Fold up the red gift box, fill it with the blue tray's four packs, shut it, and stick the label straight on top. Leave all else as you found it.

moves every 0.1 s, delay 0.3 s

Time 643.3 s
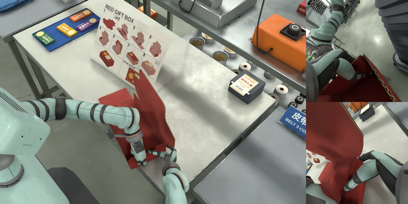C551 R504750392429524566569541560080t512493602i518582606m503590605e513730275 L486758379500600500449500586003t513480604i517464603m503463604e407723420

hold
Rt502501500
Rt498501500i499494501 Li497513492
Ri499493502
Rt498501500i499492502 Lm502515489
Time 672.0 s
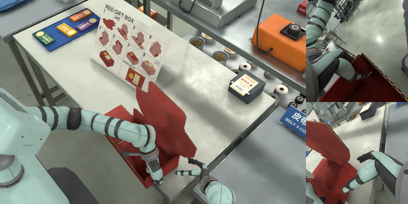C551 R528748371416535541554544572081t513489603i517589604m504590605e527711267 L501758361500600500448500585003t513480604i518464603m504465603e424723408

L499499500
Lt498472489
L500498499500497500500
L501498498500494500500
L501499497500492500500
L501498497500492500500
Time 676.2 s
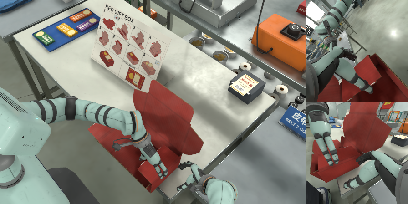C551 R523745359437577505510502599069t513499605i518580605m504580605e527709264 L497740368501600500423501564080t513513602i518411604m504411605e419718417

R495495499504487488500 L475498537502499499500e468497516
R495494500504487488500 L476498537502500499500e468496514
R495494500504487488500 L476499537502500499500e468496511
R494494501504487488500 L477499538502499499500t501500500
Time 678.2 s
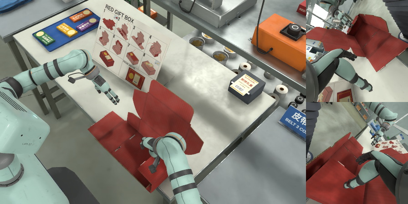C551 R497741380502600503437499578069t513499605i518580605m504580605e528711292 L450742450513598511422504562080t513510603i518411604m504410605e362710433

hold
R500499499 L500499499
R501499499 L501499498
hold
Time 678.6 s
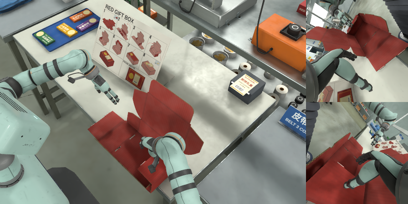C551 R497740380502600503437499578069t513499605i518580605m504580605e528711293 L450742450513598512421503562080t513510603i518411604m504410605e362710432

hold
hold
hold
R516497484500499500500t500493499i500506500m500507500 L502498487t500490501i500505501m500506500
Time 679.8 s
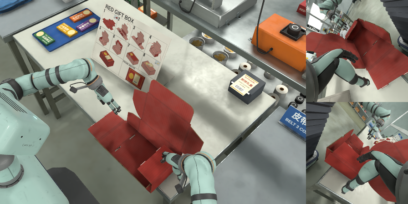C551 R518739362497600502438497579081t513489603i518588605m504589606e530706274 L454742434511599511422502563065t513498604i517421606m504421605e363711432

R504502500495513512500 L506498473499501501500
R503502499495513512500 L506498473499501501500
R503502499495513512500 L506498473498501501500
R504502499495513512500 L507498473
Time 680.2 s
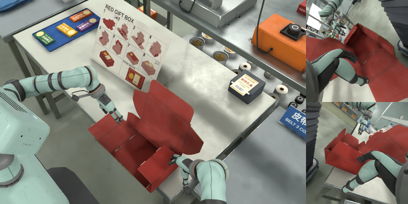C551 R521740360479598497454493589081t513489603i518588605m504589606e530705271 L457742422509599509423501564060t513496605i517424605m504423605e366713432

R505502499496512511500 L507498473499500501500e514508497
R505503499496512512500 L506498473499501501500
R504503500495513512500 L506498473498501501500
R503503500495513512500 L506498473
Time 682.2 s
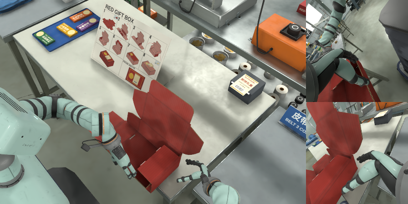C551 R528747366414544527541528587081t513489603i518588605m504589606e527711267 L473741365501600501426500568062t513498605i517424605m504423605e403723422

R488501517497507507500 L500512499
R485502516 L500512500
R486501513500501501500 L500511500
R491500508 L499506500
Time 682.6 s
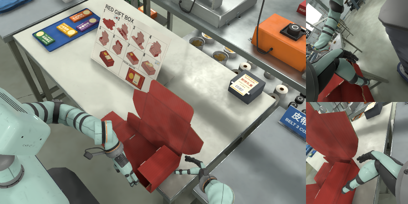C551 R526748373413529539548543576081t513489603i518588605m504589606e527712270 L475746360500600500426500568062t513498605i517424605m504423605e404726418

hold
hold
hold
hold
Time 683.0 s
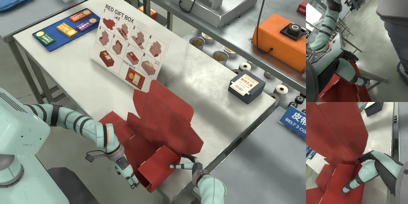C551 R521749378413528540549544575081t513489603i518588605m504589606e526714273 L475750360500600500426500568062t513498605i517424605m504423605e402729416

R498498500
hold
R498498500 L498498501
hold
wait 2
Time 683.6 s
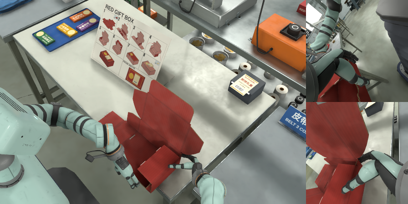C551 R521749378413528540549544575081t513489603i518588605m504589606e526714273 L475750360500600500426500568062t513498605i517424605m504423605e402729416

R498501500501500498500
R498504501503500497500
R498504501504500497500
R498504501503500497500 L500499500
L502499502
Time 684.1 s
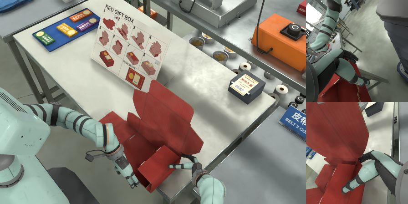C551 R521749378413528541549543575081t513489603i518588605m504589606e526714273 L475750360500600500426500568062t513498605i517424605m504423605e402729417

R498501500t496503501 L504499505
Rt494504501 L505499507
Rt493504501 L505499507
Rt492505501 L506499507500500500500m499500500e502500499
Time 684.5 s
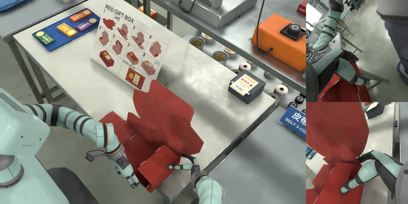C551 R521751379414530542551539577081t517487603i518588605m504589606e525716273 L476750360500600500426500568062t513498605i517424605m504423605e402728417

L506499507
Rt491505501 L503499504m498500500
Rt491506501 L500499502
Rt490506501
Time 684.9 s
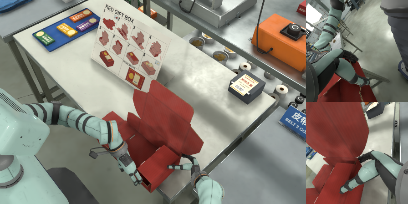C551 R521751379414529542551539577081t517487603i518588605m504589606e525716273 L478750363500600500427500568062t513498605i517424605m505423605e403728417

R498501500501500499500t490507501
Rt490507501
Rt489507501
Ri500500499m500494500
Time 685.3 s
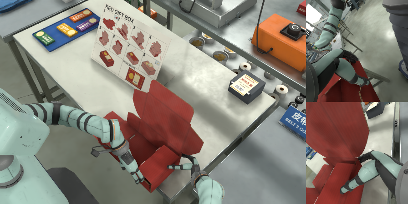C551 R521751379414529542551539577081t516487603i518588605m504589606e525716273 L479750364500600500427500568062t513498605i517424605m504423605e404727417

Ri501497501m500483501
Rm500484500 Lm499501500
Rm500489499
Rt489508501m499487498
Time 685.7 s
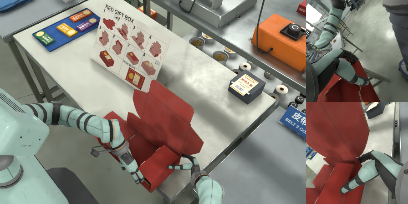C551 R521751379414529542550539577081t515487603i518586605m504585606e525716273 L479750364500600500427500568062t513498605i517424605m504423605e404727417

Rm499483498
Rm499483497
Rm500483496
Rm501487496
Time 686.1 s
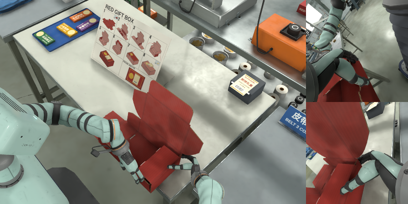C551 R521751379414529542551539577081t515487602i519584606m504576606e525716273 L479750364500600500427500568062t513498605i517424605m504423605e404727417

Rm502491498
hold
hold
R497501501506500495500
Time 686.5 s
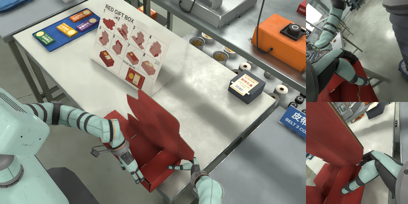C551 R521751379414529542551539577074t514487602i519584606m503564604e525716273 L479750364500600500427500568062t513498605i517424605m503424605e404727417

R495501503511499491500
R494503503513499489500 Lm499500499
R495506501512499489500
R496506500508499492500m498517502 Lm499499500
hold
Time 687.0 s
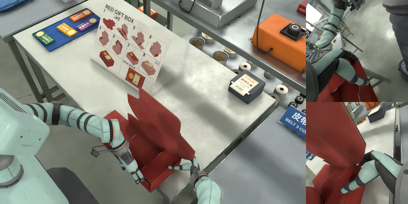C551 R521751380416531544552530580074t517486602i519584606m504562603e523719273 L479750364500600500427500568062t513498605i517424605m503424605e404727417

Rm497517501
Rm499504500 Lm499499500
R497505499500500499500m501496500 L500498500
R497507498496500502500m502493500 L500490499m500499500
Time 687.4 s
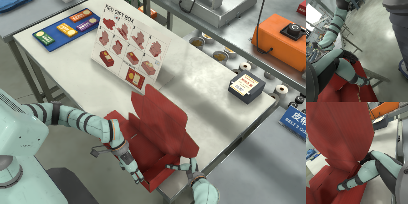C551 R520751380418534546554517583078t525488602i519584606m503573605e520723272 L479750364500600500427500568062t513498605i517424605m503424605e404727417

R496510497492500506500m501494500 L499481497
R495512497489500508500 L501474496
R495511497489500508500 L507473496
R496508497494500504500m500498500 L519483499499501500500
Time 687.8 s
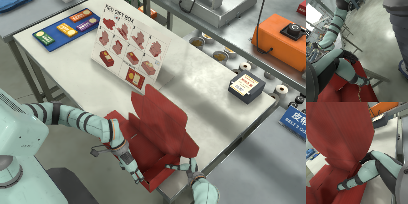C551 R520752380417534545553522582078t525488602i519584606m503575605e521721272 L479749364500600500427500568062t513498605i517424605m503423605e404727418

Rm500495500 L531494502499502500500e524493492
Rm500492500 L535500502500502500500e525496488
Rm499490500 L533504502m500501500e522497487
Rm499488499 L522514502500501499500e511504487
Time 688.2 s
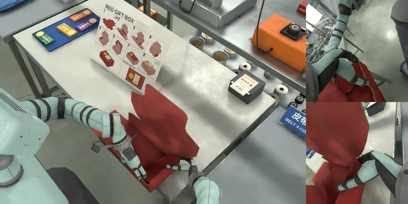C551 R519754379414529541550540577079t525487602i519584606m504574605e524718274 L483739363500600500427500568062t513498605i517424605m503423605e412721419

Rm498488498 L510523500e500511488
L503527499e495514489
L500527499e494514490
L499526500e493512491
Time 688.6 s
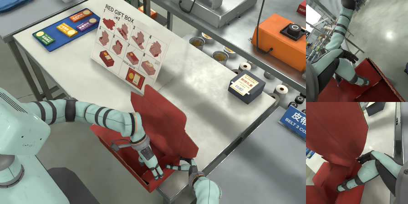C551 R519754379414529541550540577079t525486602i519584606m504572606e524718274 L496741364499600499428500570062t513498605i517424605m503423605e420720414

L499522500501500500500e494509492
L499512500
hold
hold
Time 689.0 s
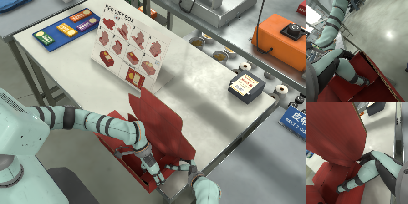C551 R519754379414530541550540577079t524485601i519584606m502569605e524718274 L498755363500600499429501570062t513498605i517424605m503424605e418726410

hold
L500499499t500496500i500506500m500505500
hold
L501498498i500506500m500505500
L501498498t500496500i500505500m500505500
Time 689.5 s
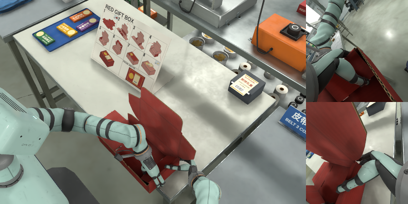C551 R519754379414529541550540577079t524485601i519584606m502569605e524718274 L498758364500600500429500570062t513498605i517424605m503424605e417727409

L500499498500501500500i500505500m500505500
L500499498t500496500i500505500m500505500
L500499498t500496500i500505500m500505500
L500499498t500496500i500499500m500505500
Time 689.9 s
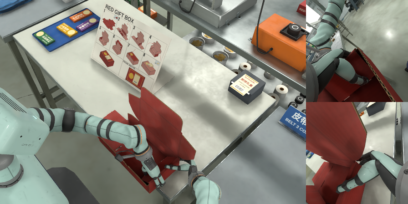C551 R519754379414530541550540577079t524485601i519584606m502569605e524718274 L498758363500600500429500570052t513495605i517431605m503430605e417727408

L500498498t500496500m500499500
L500498498t500496500
L500499498500501500500t500495500m500498500
L501499498
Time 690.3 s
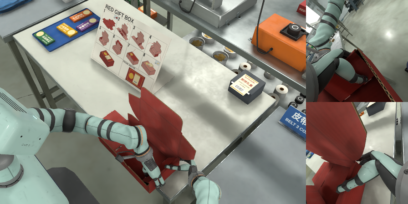C551 R519754379414530541550540577079t524485601i519584606m502569605e524718274 L499758362500600500429500571043t513491605i517435605m503435605e418727408

Lt500495500
L500499498t500499500
R497503498 L500499498t501487497i500509499m500505499
R497502498 L501498498t502475493i500517497m501509498
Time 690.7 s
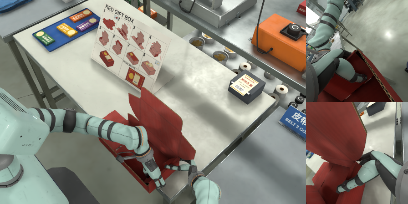C551 R519754379414530541550540577079t524485601i519584606m502569605e524718274 L499758361500600500430500571041t513487605i517433605m503433605e419727407

R497501498501499499500 L501498498500501500500t503468488i500522495m501512497
R498500499 L500499498t502477491i500515496m500508498
R498500499 L500498498t502479491i499519494m500510498
R497500499 L500498498t502479491i499519493m500510498
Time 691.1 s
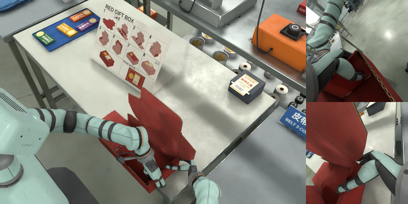C551 R519754379414530541550540577079t523485601i519584606m502568605e524718274 L500758361500600500430500571023t514475603i517441604m503438604e419726407

R497499499 L500499498t502478490i499520493m500510498
R497499499 L500499498t502476488m500509497
R498499500 L500499498t503475488i500519493m500509497
R498498500 L500499498500501499500i501519492m501509497
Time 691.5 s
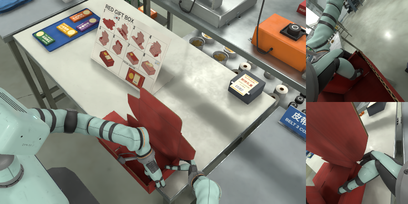C551 R519753379413529540550540577078t520485602i519584606m501568605e524717274 L500758360500600500431500572011t514469602i517446604m504445604e420726407

R498498499 L500498498
R498498499 L500498498t502478488i499519492m500509497
R498498500m504508501 L500499498
R498497500m507513500 L500499498
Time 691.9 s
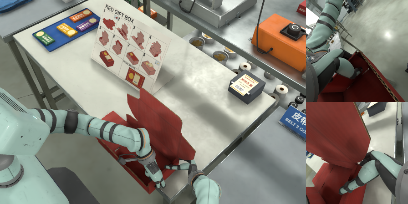C551 R519752380413530540550540577077t517486602i519584606m501567605e524717274 L501758359500600500431500573003t514465601i518449604m503448603e420726406

Rm508515500 Lt501476487
Rm501503500
Rm496495500
Rm495492500
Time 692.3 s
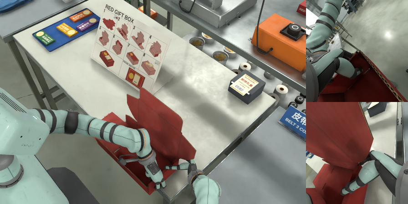C551 R518751379414530540550540577079t512487602i519584606m505573606e525716273 L501758359500600500431500573003t515466602i521450604m503450604e421726406

Ri500503499 Lt501478489i496516493m501506497
R498501498 Lt500482492i496513494m501505498
R497501496 Lt500484493i497511495m501504498
R497503495i500503499m500499500 L499499500t500486495i499510496m500503499
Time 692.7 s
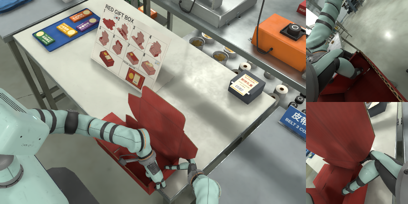C551 R518751379413530540550540577079t512487602i519584606m504574605e525716273 L501758359500600500431500573003t515466602i521451604m503450604e421726406

R496505495m500497500 Lt500488495i500509497
R496508496m500494499 Lt500489496m500502499
R497511497m499491499 Li499508497
R497513497
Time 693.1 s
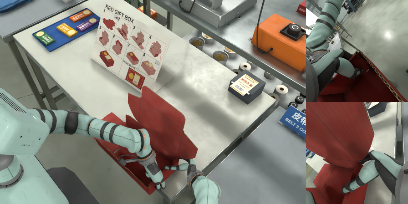C551 R518751379414530541550540577077t513490603i519585606m504574605e524716272 L501758358500600500431500573004t514467602i517450604m504450604e421726406

R496513497m498492499 Lt500488496i499509497m500504499
hold
R495508497
hold
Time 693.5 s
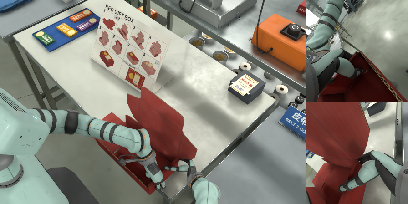C551 R518753378413529541550540577078t520488603i519586605m504572605e523718272 L501758358500600500431500573005t514467603i517450604m504449604e421726406

Lt500489495
hold
Li500508497
hold
